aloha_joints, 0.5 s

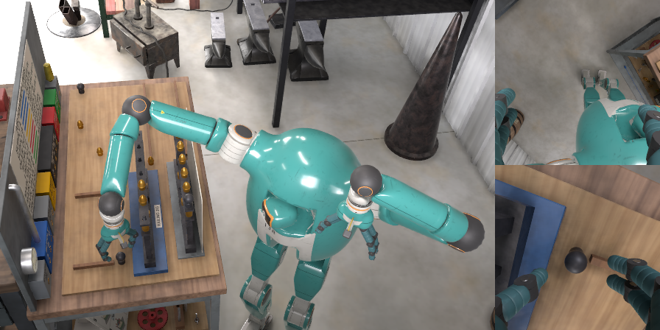R joints 116 94 -125 103 -75 64 -128, 413 -448 936, 0 -1 -100, 87 -49 1, 63, tips 0 -41 145, 12 40 146, -12 39 147. L joints 131 80 -65 112 -42 113 -15, 276 208 1276, 0 0 -100, 0 -100 0, 126, tips 0 75 145, 12 -74 147, -12 -74 147. Torso joints 475. Base. Camera 1161 296 2446, -62 -27 -73, -45 89 6
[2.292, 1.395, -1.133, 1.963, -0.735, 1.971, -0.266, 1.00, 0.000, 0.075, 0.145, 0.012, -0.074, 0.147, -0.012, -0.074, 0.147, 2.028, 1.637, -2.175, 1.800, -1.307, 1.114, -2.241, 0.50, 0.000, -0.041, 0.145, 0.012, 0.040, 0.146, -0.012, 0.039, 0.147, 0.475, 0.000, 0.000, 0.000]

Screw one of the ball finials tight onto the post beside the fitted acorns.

[2.297, 1.396, -1.127, 1.964, -0.732, 1.974, -0.261, 1.00, 0.000, 0.075, 0.145, 0.012, -0.074, 0.147, -0.012, -0.074, 0.147, 1.931, 1.614, -2.157, 1.804, -1.343, 1.030, -2.220, 0.16, 0.000, -0.018, 0.146, 0.012, 0.018, 0.146, -0.012, 0.017, 0.147, 0.474, 0.000, 0.000, 0.000]
